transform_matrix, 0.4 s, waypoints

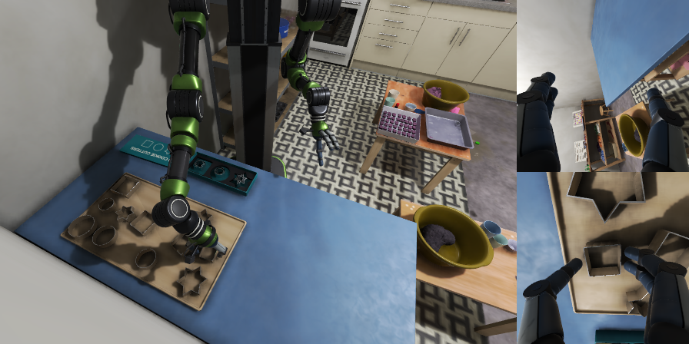R 751 -166 833, 0 0 -100, -30 -95 0, 60, tips 0 -39 145, 12 39 146, -12 38 147. L 422 274 941, 94 14 -32, -31 -5 -95, 126, tips 0 75 145, 12 -74 147, -12 -74 147. Base. Camera 1058 -22 1612, -64 3 -77, 3 100 1
right matrix: 0.953 -0.303 -0.002 0.751 -0.303 -0.953 0.003 -0.166 -0.003 -0.002 -1.000 0.833; gripper: 0.060; thumb: 0.000 -0.039 0.145; index: 0.012 0.039 0.146; middle: -0.012 0.038 0.147
left matrix: 0.148 -0.314 0.938 0.422 -0.989 -0.047 0.141 0.274 0.000 -0.948 -0.317 0.941; gripper: 0.126; thumb: 0.000 0.075 0.145; index: 0.012 -0.074 0.147; middle: -0.012 -0.074 0.147
base: 0.000 0.000 0.000

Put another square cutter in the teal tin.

right matrix: 0.953 -0.304 -0.002 0.751 -0.304 -0.953 0.003 -0.166 -0.003 -0.002 -1.000 0.833; gripper: 0.051; thumb: 0.000 -0.034 0.145; index: 0.012 0.034 0.146; middle: -0.012 0.033 0.147
left matrix: 0.148 -0.314 0.938 0.422 -0.989 -0.046 0.141 0.274 -0.001 -0.948 -0.317 0.941
